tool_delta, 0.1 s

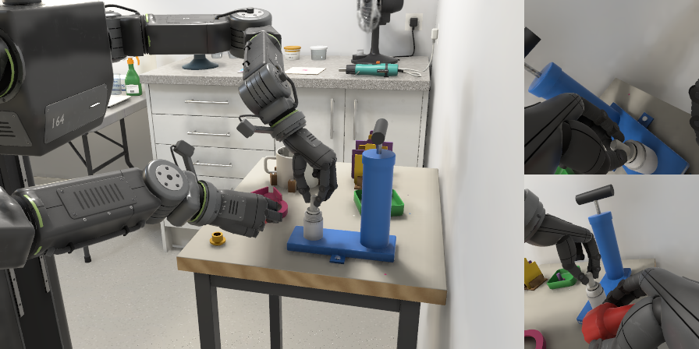R -18 360 763, 22 58 78, 96 0 -27, 33, tips 13 13 104, 20 58 105, 6 58 106, -8 36 47, -18 35 43. L 77 354 807, 0 100 0, -87 0 50, 5, tips 13 -30 104, 20 -49 105, 5 -46 105, -8 -35 49, -18 -34 45. Base. Camera 1292, -1 36 93, 100 3 0

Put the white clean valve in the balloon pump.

R500500500500500500485t502523495i498487496m500491497r500499501l500500500 L500500507500500500495t501495498i499505498m500501499r500500500l499500499 B500500500
